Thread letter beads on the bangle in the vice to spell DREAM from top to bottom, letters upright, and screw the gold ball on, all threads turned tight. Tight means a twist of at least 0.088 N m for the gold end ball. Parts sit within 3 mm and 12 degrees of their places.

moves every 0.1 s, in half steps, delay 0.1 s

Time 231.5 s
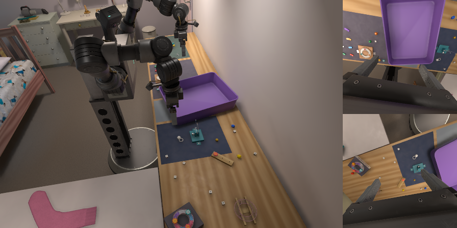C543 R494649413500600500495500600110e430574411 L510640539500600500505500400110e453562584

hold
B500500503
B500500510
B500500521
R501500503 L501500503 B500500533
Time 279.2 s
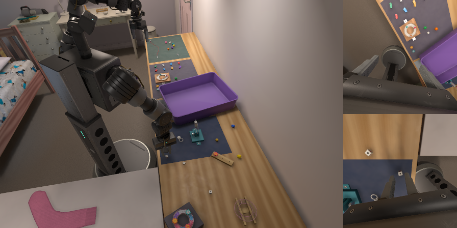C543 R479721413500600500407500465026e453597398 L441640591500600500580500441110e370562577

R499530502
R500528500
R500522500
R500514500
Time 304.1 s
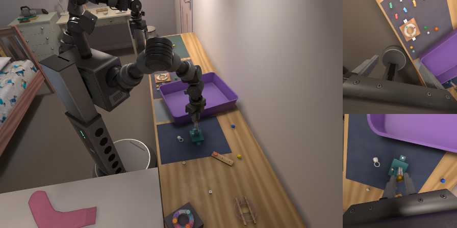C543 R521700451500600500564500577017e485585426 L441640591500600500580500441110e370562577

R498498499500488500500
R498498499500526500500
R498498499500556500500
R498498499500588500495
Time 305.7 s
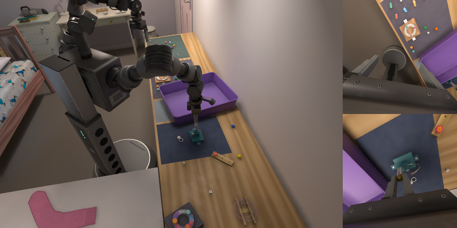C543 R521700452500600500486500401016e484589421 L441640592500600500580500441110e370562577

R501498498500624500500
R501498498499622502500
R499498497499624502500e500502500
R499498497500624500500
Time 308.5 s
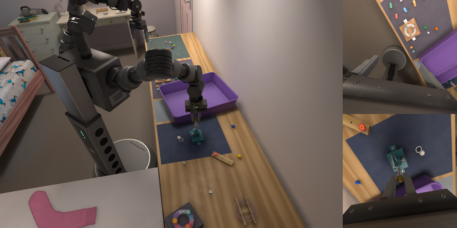C543 R521700451499600500400499490022e484591419 L441640591500600500580500441110e370562577

R499498502501376498500
R498500499498376499500
R498500499498378499500e501488513
R500500500500376500500
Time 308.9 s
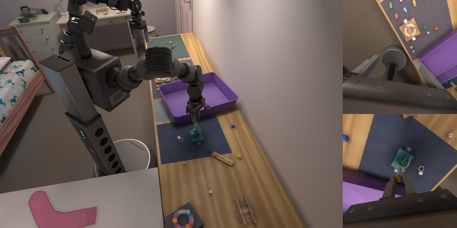C543 R521700451500600500444500417022e484590420 L441640591500600500580500441110e370562577

R500498500500376500500
R499498502500376500500
R499500502500376500500
R500500500500376500500
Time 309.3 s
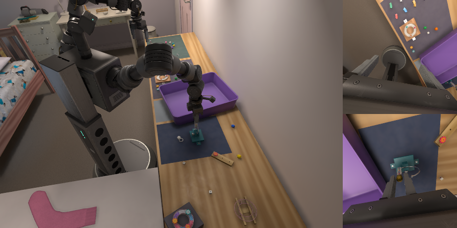C543 R521700452500600500528500404022e484588422 L441640591500600500580500441110e370562577

R500500500500376500500
R500500500502376501500
R498500499502374501500e500490509
R498498499500376500500
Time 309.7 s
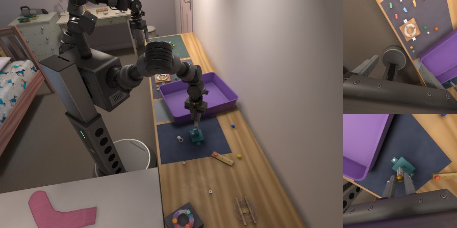C543 R521700452500600500592500461022e485587423 L441640591500600500580500441110e370562577

R500498500500376500500
R499500502500376500500
R500500500500380500500
R500500500500400500500
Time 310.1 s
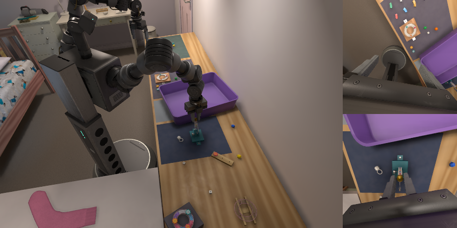C543 R521700451500600500588500547022e485585425 L441640592500600500580500441110e370562577

R500500500500424500489
R500500500500458500500
R500500500500488500500
R498498499500524500500
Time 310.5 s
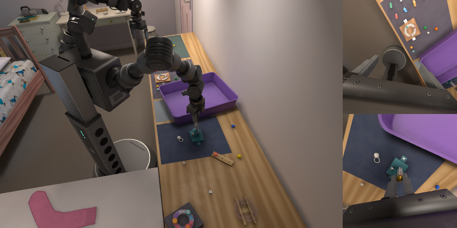C543 R521700452500600500559500581016e485585426 L441640591500600500580500441110e370562577

R498498499500556500500
R498498499500588500495
R498498499500610500500
R498498499500622500500
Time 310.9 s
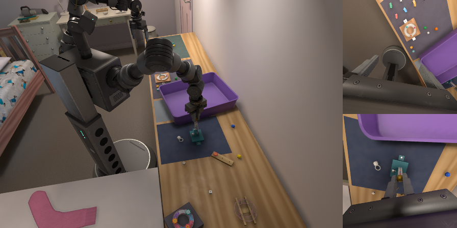C543 R521700452500600500589500546016e485585425 L441640591500600500580500441110e370562577

R498498499500624500500e497502497
R498498499500622500500
R500498500500622500500
R500498500500624500500
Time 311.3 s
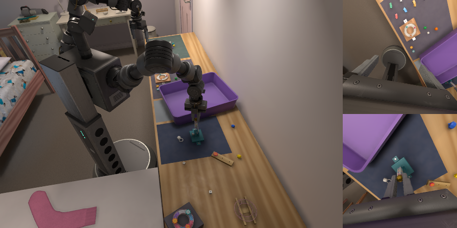C543 R521700452500600500592500462016e485586424 L441640592500600500580500441110e370562577

R500498500500624500500
R500498500500624500500
R501498498500624500500
R501498498500622500500
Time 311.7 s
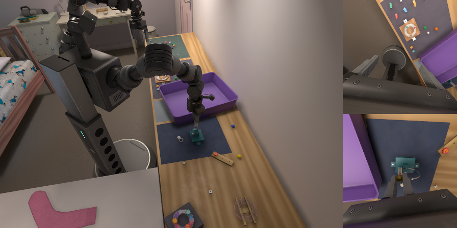C543 R521700452500600500529500404016e484588422 L441640591500600500580500441110e370562577

R501498498500622500500
R501498498500624500500e501500498
R501498498499624502500
R499498497499622502500
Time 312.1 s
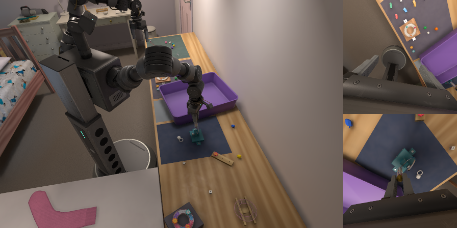C543 R521700452500600501445501417016e484589420 L441640591500600500580500441110e370562577

R499498497497624501500
R499498497498624499500
R499498497500624500500
R499498497500624500500
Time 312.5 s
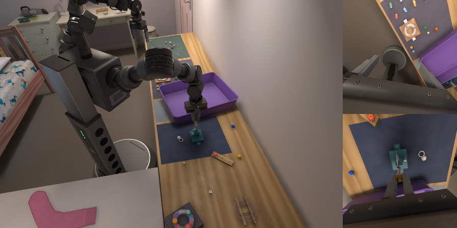C543 R521700452500600500401500489016e484591419 L441640592500600500580500441110e370562577

R499498497499624502500
R499498497499622502500
R499498497499624502500
R499498497500622500500
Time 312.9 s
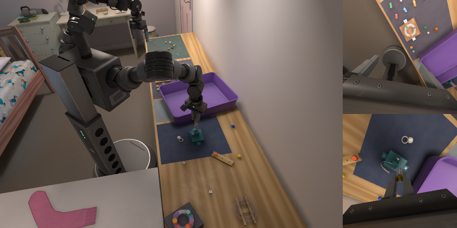C543 R521700452500600500428500570016e484592417 L441640592500600500580500441110e370562577

R499498497500620500500
R499498497500602500500e499500502
R499498497500576500500
R499498497499542502500
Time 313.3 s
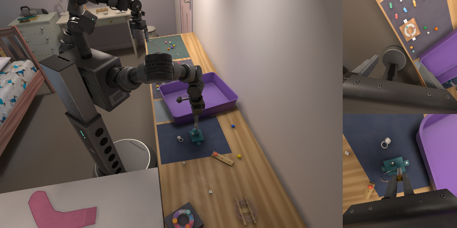C543 R521700452500600500503500600016e484593416 L441640592500600500580500441110e370562577

R498498499499516502500
hold
hold
hold
R499498497498472499510
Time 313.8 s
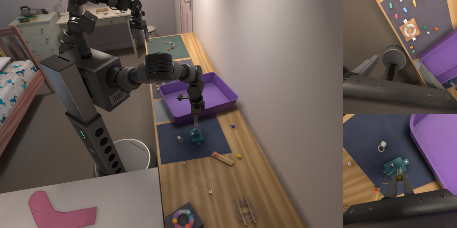C543 R521700452500600500511500599016e484593417 L441640591500600500580500441110e370562577

R499498497500442500506
R499498497500412500500
R498498499500388500500
R499500502500378500500
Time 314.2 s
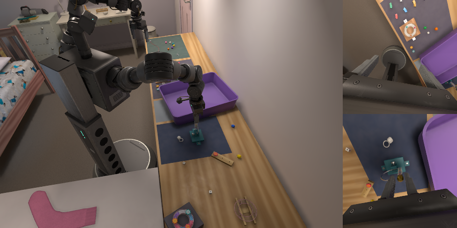C543 R521700451500600500475500597024e484593417 L441640591500600500580500441110e370562577

R499500502500376500500
R500500500501376498500
R500498500501376498500
R500498500500378500500
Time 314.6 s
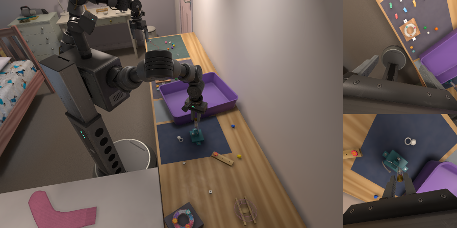C543 R521700451500600500409500542022e484592418 L441640592500600500580500441110e370562577

R499500502500376500500
R499500502500376500500
R498500499500376500500
R498500499501376498500
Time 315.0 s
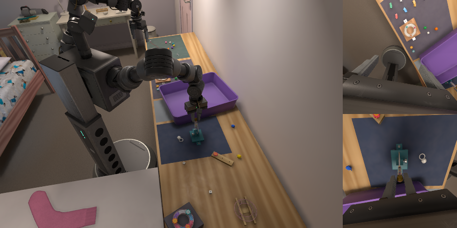C543 R521700452500600500410500457022e484591419 L441640591500600500580500441110e370562577

R500500500501376498500e500488511
R500498500500376500500
R500498500498376499500
R499500502501376498500
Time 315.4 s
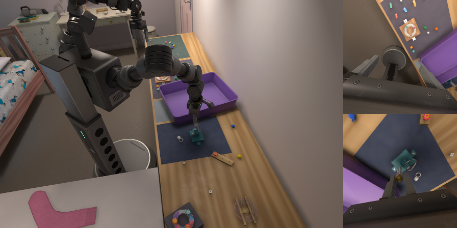C543 R521700451500600500486500401022e485588422 L441640591500600500580500441110e370562577

R498500499500376500500
R499500497500376500500
R500500500500376500500
R499500502500376500500
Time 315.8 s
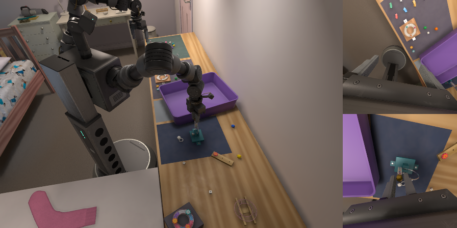C543 R521700451500600500559500419022e485587422 L441640591500600500580500441110e370562577

R499498502500376500500
R500498500500376500500
R501500498500376500500e500490511
R500500500500376500500
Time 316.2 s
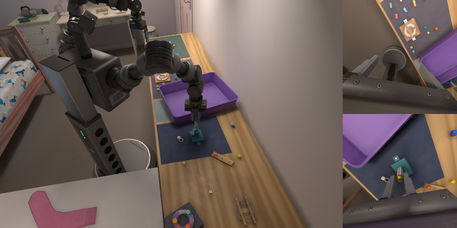C543 R521700452500600500600500494022e485586424 L441640591500600500580500441110e370562577

R500500500500380500500
R499500502500398500500
R500500500500424500478
R500498500500458500500
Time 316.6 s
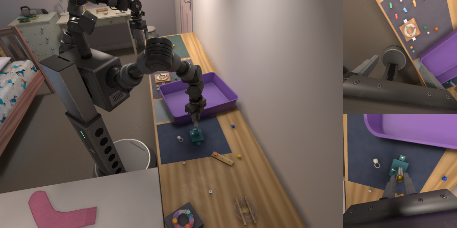C543 R521700451500600500572500570022e485585426 L441640592500600500580500441110e370562577

R498498499500488500500
R498500499500522500500
R500500500500552500500
R500500500500584500500
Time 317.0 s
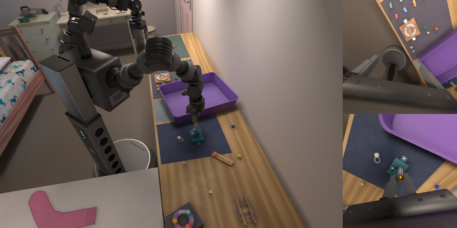C543 R521700451500600500562500578022e485585426 L441640591500600500580500441110e370562577

R499500502500604500500
R498500499500614500500
R498500499500616500500
R498500499500616500500e501502498
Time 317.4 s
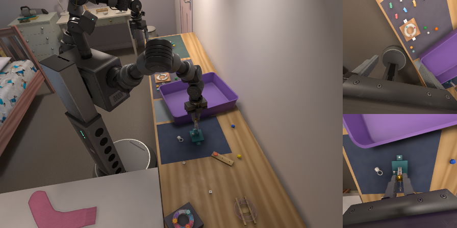C543 R521700451500600500598500522016e485586424 L441640591500600500580500441110e370562577

R500500500500616500500
R500500500500616500500
R500500500500616500500
R500500500500616500500
